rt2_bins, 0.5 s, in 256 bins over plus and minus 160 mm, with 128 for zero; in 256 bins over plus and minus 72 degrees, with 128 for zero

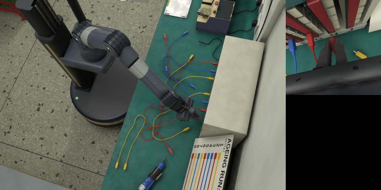R 727 -251 830, 61 0 -79, 0 -100 0, 11. Base. Camera 754 -694 2248, -21 32 -92, 95 30 -11

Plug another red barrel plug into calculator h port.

0 142 128 127 128 123 127 255 128 128 128
